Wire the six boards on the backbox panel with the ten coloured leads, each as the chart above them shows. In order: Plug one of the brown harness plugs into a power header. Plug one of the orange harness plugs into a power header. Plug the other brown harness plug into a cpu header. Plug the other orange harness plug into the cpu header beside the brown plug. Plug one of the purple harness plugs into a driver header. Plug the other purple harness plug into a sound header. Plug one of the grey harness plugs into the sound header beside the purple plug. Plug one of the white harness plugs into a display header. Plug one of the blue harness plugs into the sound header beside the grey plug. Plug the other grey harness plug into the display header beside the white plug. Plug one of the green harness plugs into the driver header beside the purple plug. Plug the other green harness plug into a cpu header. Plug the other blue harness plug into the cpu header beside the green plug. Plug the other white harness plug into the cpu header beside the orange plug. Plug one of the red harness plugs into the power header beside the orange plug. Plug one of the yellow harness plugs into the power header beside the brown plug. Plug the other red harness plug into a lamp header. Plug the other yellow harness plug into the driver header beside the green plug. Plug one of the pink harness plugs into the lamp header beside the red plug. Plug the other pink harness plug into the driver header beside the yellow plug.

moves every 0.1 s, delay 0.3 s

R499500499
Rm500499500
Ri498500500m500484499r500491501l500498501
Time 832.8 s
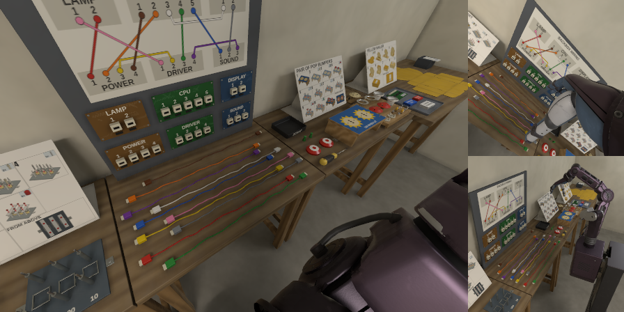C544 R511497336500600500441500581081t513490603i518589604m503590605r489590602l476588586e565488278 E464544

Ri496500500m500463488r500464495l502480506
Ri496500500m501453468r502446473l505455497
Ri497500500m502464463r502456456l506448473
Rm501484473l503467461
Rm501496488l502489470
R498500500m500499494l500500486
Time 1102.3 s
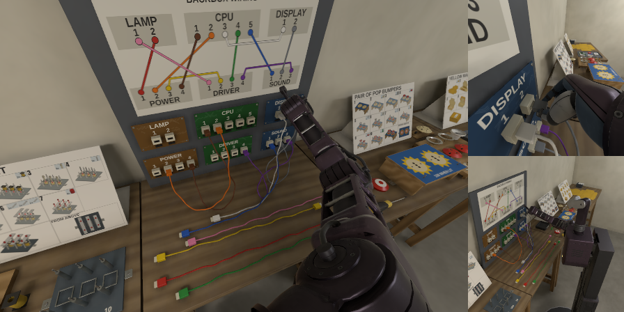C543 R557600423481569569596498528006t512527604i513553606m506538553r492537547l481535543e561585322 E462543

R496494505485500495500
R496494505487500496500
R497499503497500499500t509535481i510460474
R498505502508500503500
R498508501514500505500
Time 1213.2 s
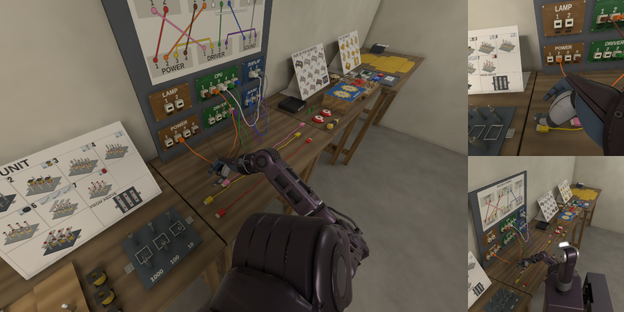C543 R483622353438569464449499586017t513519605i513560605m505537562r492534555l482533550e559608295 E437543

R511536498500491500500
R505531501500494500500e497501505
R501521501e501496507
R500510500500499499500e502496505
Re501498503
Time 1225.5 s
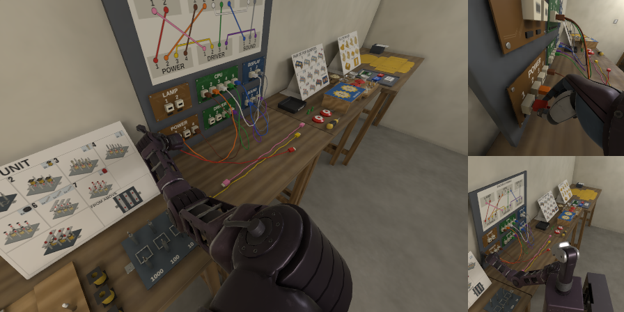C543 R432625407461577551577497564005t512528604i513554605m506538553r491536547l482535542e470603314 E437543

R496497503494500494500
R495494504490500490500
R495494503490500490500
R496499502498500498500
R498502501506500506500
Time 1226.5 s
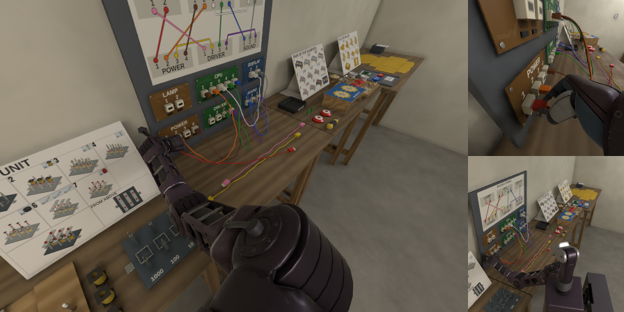C543 R432626407459574553578498563005t512528604i513554605m506538553r491536547l482535542e470603314 E437543

R497503502504499504500
R497505503506500506500
R496502503502500502500
R495499503495500495500
R495496504492500492500
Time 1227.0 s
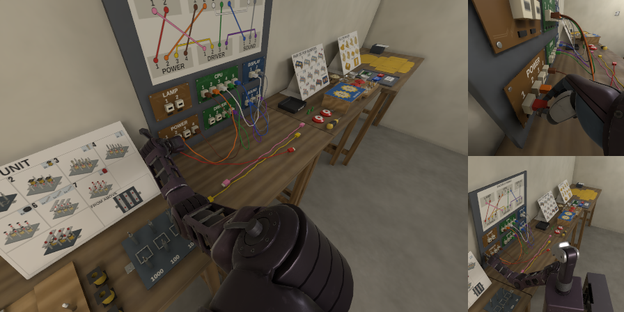C543 R432626408455569557578499563005t513528604i513554605m506538553r491536547l482535542e472605313 E437543

R495496504492500492500
R496499503498500498500
R497502502505500505500
R497504501509500509500
R497505502509500509500
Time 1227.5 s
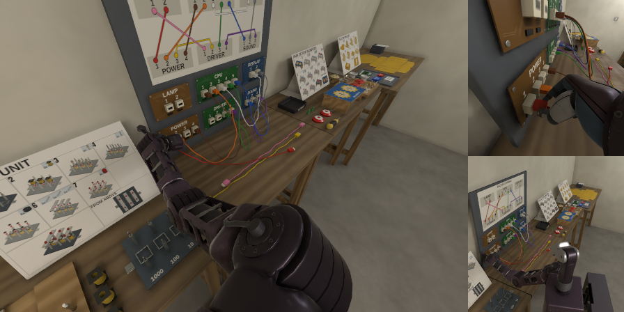C543 R432626408462578550577498563005t511528604i513554605m506538553r491536547l482535542e469601316 E437543

R496502503502500503500
R495499503495501496500
R494499504
hold
R495500503500500499500t511535480
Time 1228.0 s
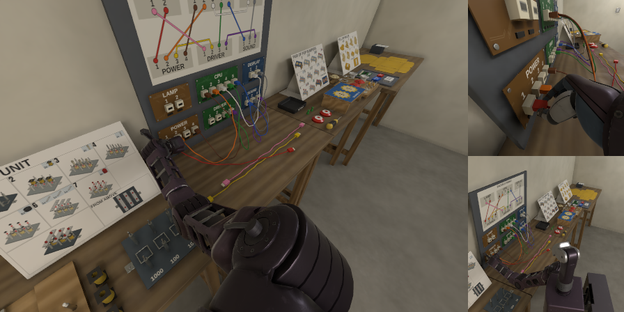C543 R431626408458573554578499562005t511529604i513554605m506538553r491536547l482535542e470603314 E437543

hold
hold
R498500501t509527487i506470485
R500499499t504510497i502489497
R500499499500501500500t500499500i500501500
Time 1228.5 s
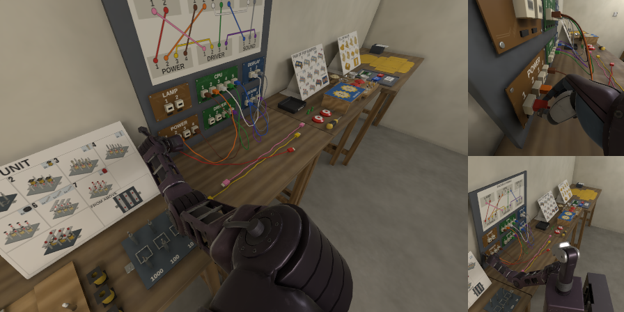C543 R431626408459574553578499562005t511529604i513554605m506538553r491536547l482535542e469602315 E437543

R500499498t499497500i500503500
R502498496t500496500i500505500
R506496492t501491500i500506500m500499504r500498502l500499503
R511493488t501493500i500506500m500500505r500499503e510514492
R515492485i500501500m500500506r500498506l501498505
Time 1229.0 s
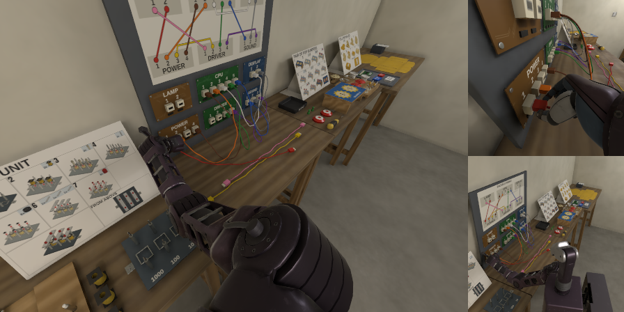C543 R433625406459574554579499562011t511524604i513559605m506538553r491536547l482535543e471604313 E437543

R515491485i500498500m500500505l500499502
R512493487m500499504r500500502l500500501
R507496492t501500501m500499503r500500502l500500501
hold
R500499499
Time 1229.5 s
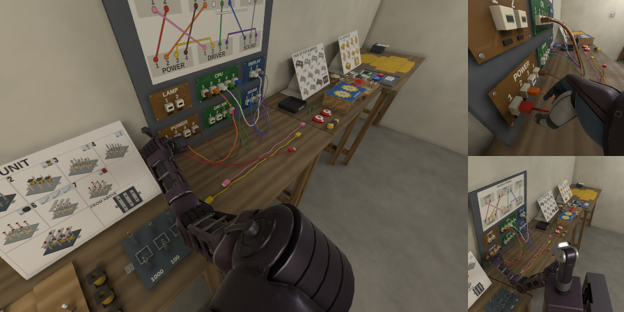C543 R439622400459574554579499562018t512518604i513561605m506537560r492534553l482533547e475610308 E437543

Rr500500502l500500501
Rl500500501
Rl500500501
Rl501500501
R503499497500497500500
R507500494500494500500
R513500489500490500500l500500501
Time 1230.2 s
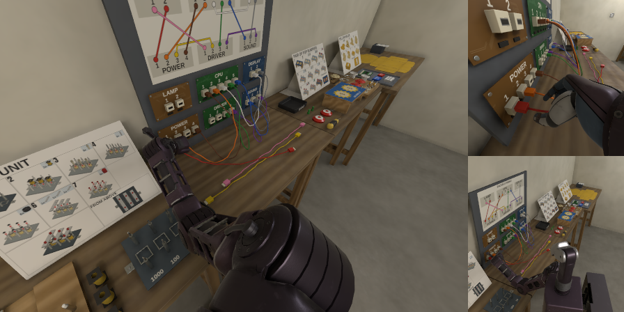C543 R440621400459574554579499562017t513519605i513560605m506536562r492534556l482533549e475611307 E437543

R518500485500486500500
R521500483501483500500
R521500483501482500500
R521501482500482500500
R520501482500482499500
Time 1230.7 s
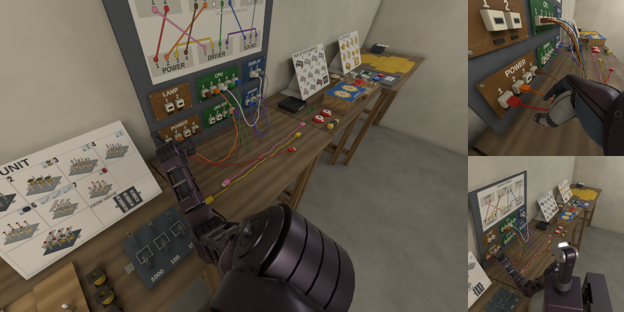C543 R446622394449574544564499577017t513519605i513560605m506536562r492534556l482533550e486619303 E437543

R520500483500482499500e543507498
R520500483500482500500
R520501483500482500500
R520501482500482500500
R520501482499481500500
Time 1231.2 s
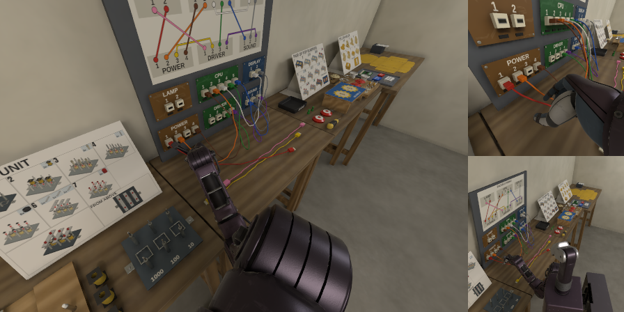C543 R457623384438574526536498593017t513519605i513560605m506536562r492534556l482533550e508624300 E437543

R520501483499481500500
R520500483500482500500
R519500483500482500500
R518501483500482500500
R519501483500482500500
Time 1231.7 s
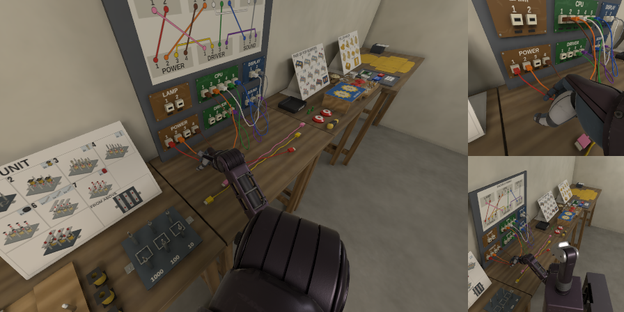C543 R468623375433575503503498600017t513519605i513560605m506536562r492534556l482533550e530622299 E437543

R519501483499482500500
R518501483499482500500
R516506485500482499500
R513513488500482499500
R508525493500483500500
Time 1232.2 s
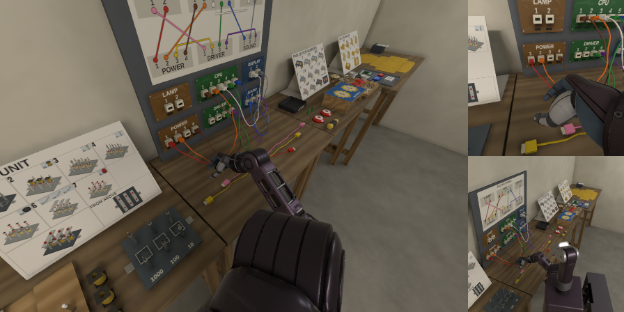C543 R478624365436575481470498595017t513519605i513560605m506536562r492534556l482533550e547616297 E437543

R504532497500485500500
R500529499500488500500
R499520500500492500500
R499510500
R499503499500499499500
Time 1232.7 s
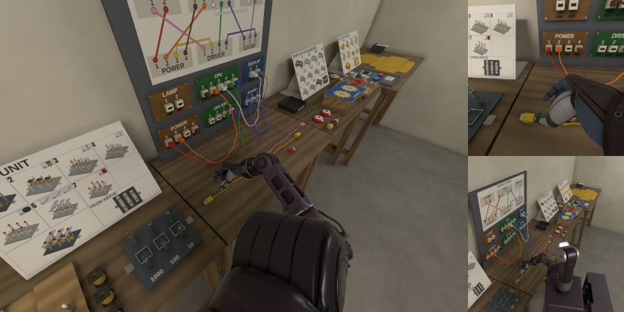C543 R483636361444575464444498583017t513519605i513560605m506536562r492534556l482533550e550613299 E437543

hold
hold
hold
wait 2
R498501500
hold
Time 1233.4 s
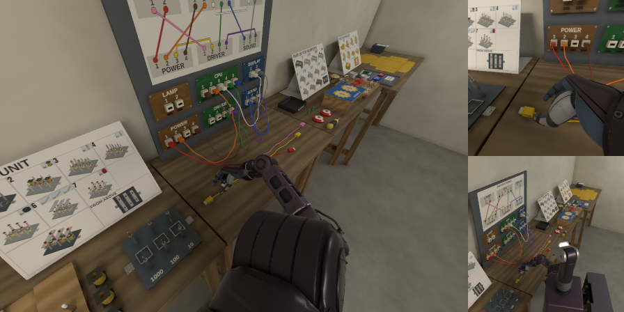C543 R483639361446575462441498581017t513519605i513560605m506536562r492534556l482533550e549613300 E437543

hold
hold
R495503497501498500500
R489508495501496500500
R484512492501494501500
R482515491501493501500
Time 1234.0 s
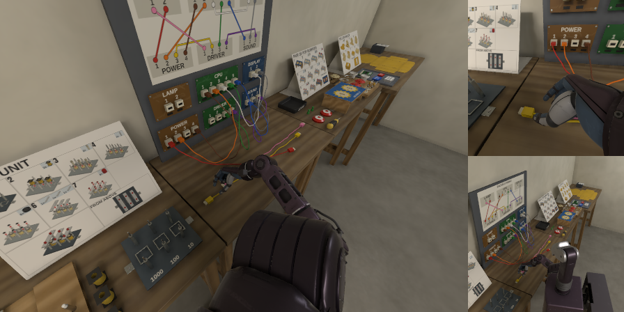C543 R482640361446575462440498580017t513519605i513560605m506536562r492534556l482533550e548613300 E437543

R487516493501495500500
R494515497501498500500
R498512499
R499508499
hold
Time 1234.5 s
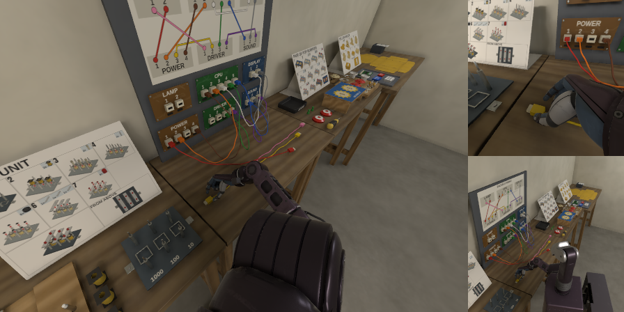C543 R476648358449575458433496574017t513519605i513560605m506536562r492534556l482533550e544616300 E437543

hold
R499501499t499506500i500495500
hold
Ri500495500
Rt498506499i500495500
Rt498506499i500495500
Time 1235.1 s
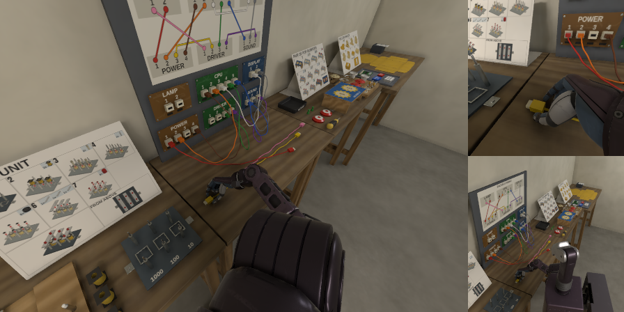C543 R475650358449575459433496574014t514520605i513558605m506536562r492534556l482533550e543616300 E437543

Rt498504500i500497500
Rt499507498i501493498r500500499l500500499
Rt500514495i502487495m500500498r500500497l500500498
Rt500519493i503482493m500500497l501500498
Rt500513496i502489496l501500498
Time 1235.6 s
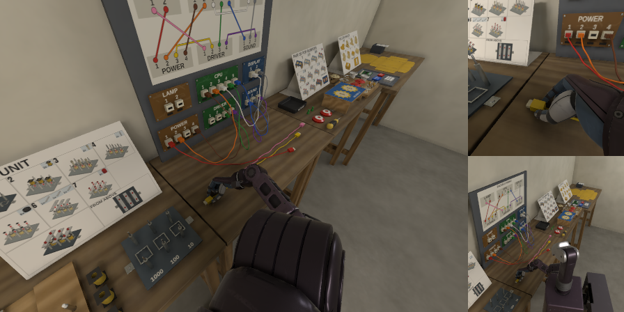C543 R475650358449575459433496574008t514525605i513553606m506536562r492534555l482533550e543616300 E437543

Rt499508498i501493498m500500497r500500498l501501498
Rm500500497r500500498
Rr500500498l500500498
Rm500500497r500500498l500500498
Rt499509497i501491497r500500498
R499496499t499511497i502489497m500500498r500500498l500500498
R499491500m500501498r500501498
R500483500500503500500l500501498
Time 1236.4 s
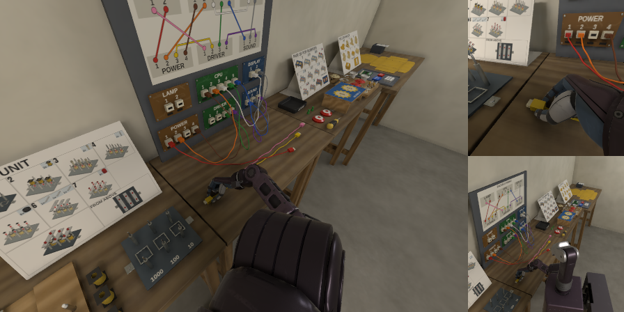C543 R475650358449575459433496574007t514525605i513553605m506536555r492534550l482534545e543616300 E437543

R502477501500506500500t501511497
R503473502500511499500
R504471502500515499500m500501499r500501499
R505471502501517499500t502512496i502488496
R504471503501517500500t502515495i502485495
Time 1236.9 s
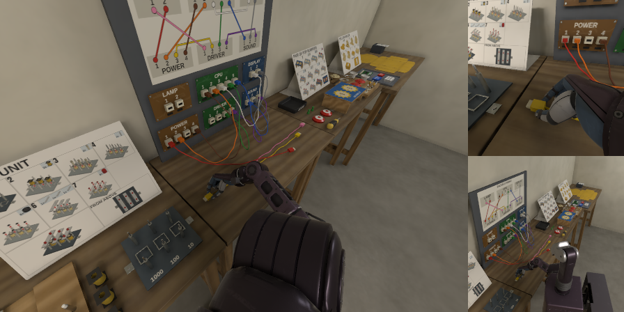C543 R476642358447576462438496579007t513525604i513553605m506537553r492535548l482535543e547615299 E437543

R502475507500518499500t502517494i502483494
R499480511499518499500t501515496i502485495r499501499
R495486516500518499500t502517495i503483494
R491492521500518499500t501510497i502489496
R489496525500518499500
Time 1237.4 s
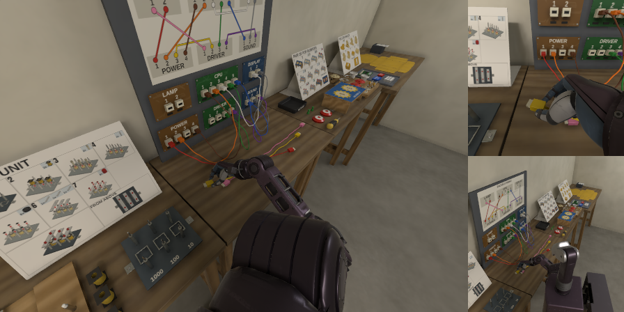C543 R478628362439577481466497594007t514526604i513553605m506538552r492536547l482535543e548616296 E437543

R488499526501518499500
R488499526501519499500t501514496i502487496
R488498526500519499500t501517495i502485495
R488498526500518499500t502519493i503483494
R488499526501518498500t502521492i504480492
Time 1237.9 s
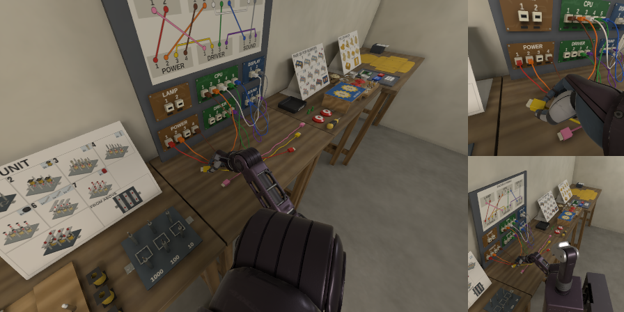C543 R474625375437578502499497600008t514525604i513553605m506538552r491536547l482535543e535620300 E437543

R488499526501519498500t502523491i504478491
R488498526501519499500i503476489
R488498526501518499500t503523491
R488499527500518499500
R488499527500519498500
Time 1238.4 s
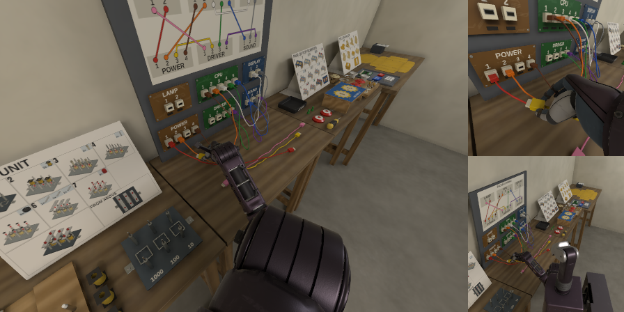C543 R468624391443579523533497594007t514527604i516553605m506538552r491536547l482535543e516621307 E437543

R488498526500519498500
R487498525501517499500
R487499524501515499500
R487501522501511499500
R486502519501507499500
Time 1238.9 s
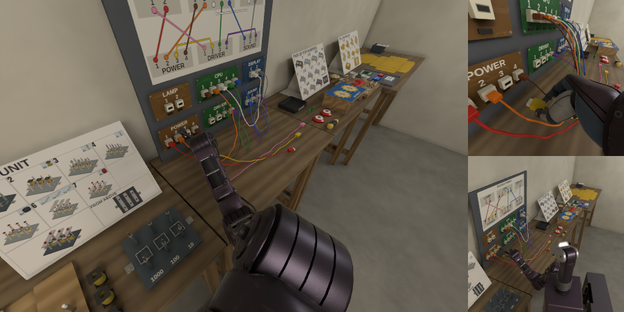C543 R462623406456580540562496578007t515526604i513553605m506538552r491536547l482535543e496614315 E437543

R486503516500504500500
R487503513
R490502508
R494501504t501520492i504480492
R498500501t500513496i502487496
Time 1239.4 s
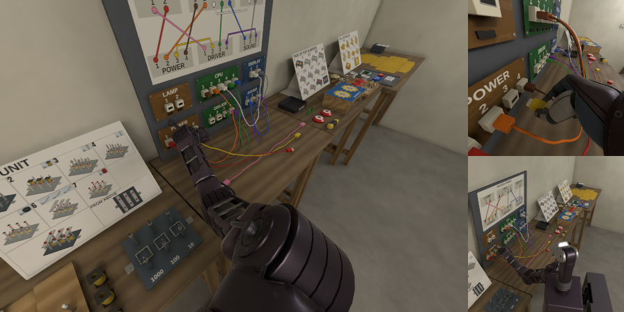C543 R455625417463580547573495568007t515526604i513553605m506538552r491536547l482535543e485604322 E437543

Rt500510497i500490497
Rt502510497i497489496
R500499499
hold
hold
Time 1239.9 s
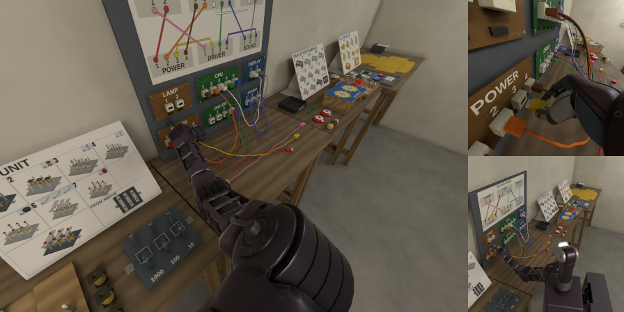C543 R453626420463580547573495568008t514526604i513553605m506538552r491536547l482535543e484602323 E437543

hold
hold
hold
R501498498
hold
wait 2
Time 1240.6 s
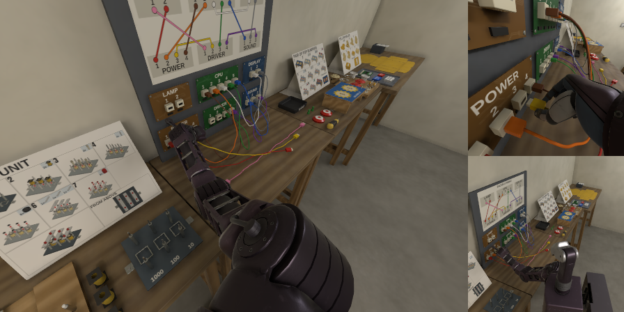C543 R453626420463580547573495568008t515526604i513553605m506538552r491536547l482535543e484602323 E437543

R498498500501499499500
R496498501502498498500
R497498502502498498500
R498499502
R498499501
R498499500
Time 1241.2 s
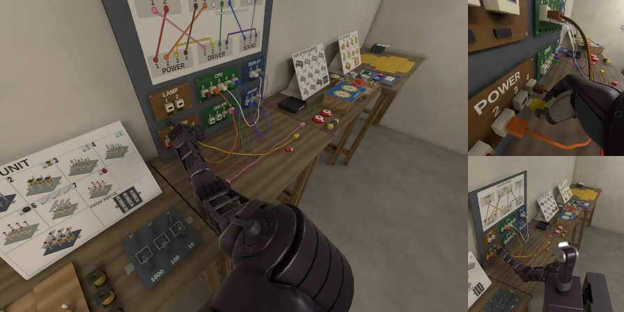C543 R451625420463580547572492569008t515526604i513553605m506538552r491536547l482535543e484602324 E437543

R498499500501500501500
R499500501502500502500
R499499501499500500500
R498498501497500498500
R498498500498500499500t501512496i502488496
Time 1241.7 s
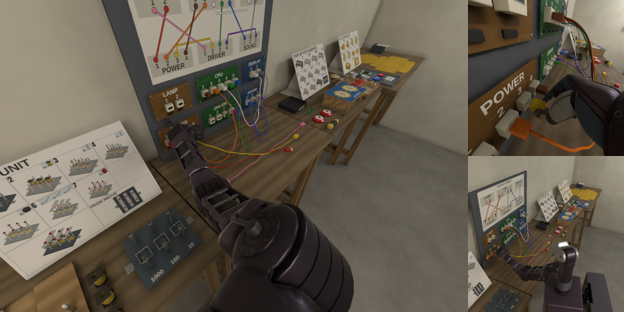C543 R450625422463579548572492569008t515526604i513553605m506538552r491536547l482535543e483601324 E437543

R499500500500500501500t501515495i502486495
R499500500501500502500t502517494i503483494
Rt502519493i503481492
Rt503521492i504479491
Rt504524491i505477490
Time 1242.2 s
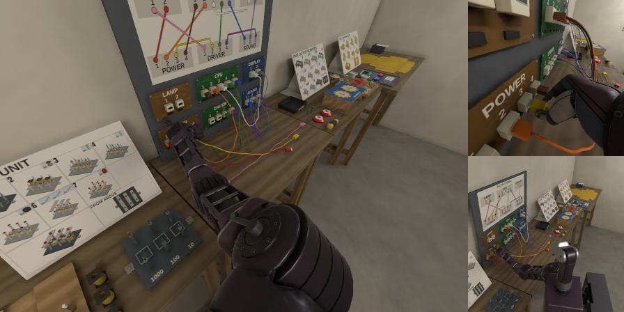C543 R450625422463580547572493569007t513526604i513553605m506538552r491536547l482535543e482599325 E437543

R499500499t504528488i505473487
R498502499503501502500t506535481i508466480
R497503499505502504500t506536480i508465479
R496501500501502501500t506537479
R495499501496502497500i508464478
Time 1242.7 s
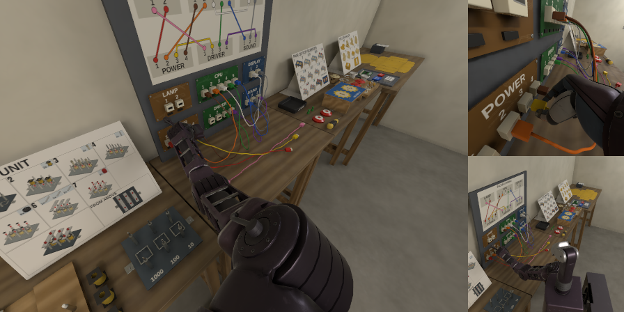C543 R450625422462580547572493569007t513526604i513553605m506538552r491536547l482535543e482600325 E437543

R495498502495502496500
R495499502496501498500t506535480
R496501501500501502500
R496503501505501506500
R496505501507501508500
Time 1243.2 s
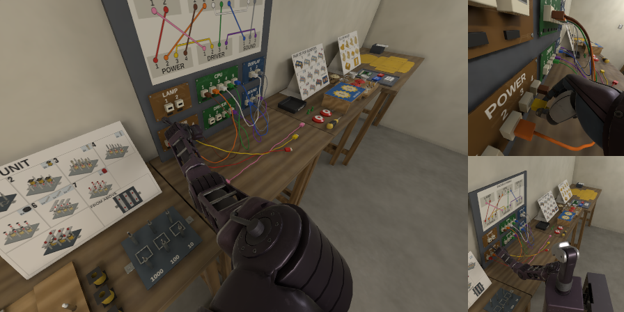C543 R449625423465581547575494566006t513528604i513553605m506538552r491536547l482535543e479596327 E437543

R496505501506500507500
R496501502500500500500
R495496503493500493500
R494494504489500489500
R494494503490500490500
